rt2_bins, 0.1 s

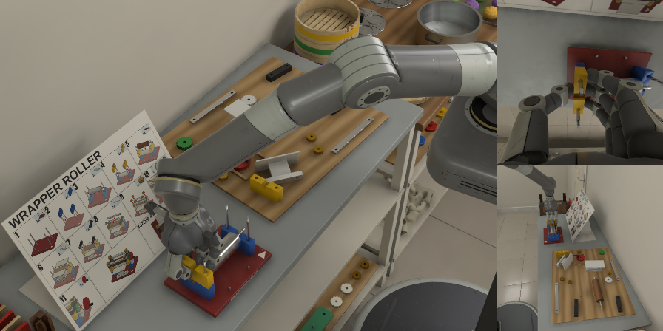R 539 474 98, 0 -4 -100, -13 -99 4, 15, tips 0 -21 175, 30 18 178, 0 17 178, -30 17 178. Base. Camera -48 1265 1397, 34 -61 -71, -88 -47 -2

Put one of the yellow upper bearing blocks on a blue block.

0 128 128 131 128 128 127 224 128 127 128 128 129 128 128 129 128 128 129 128 128 128 128
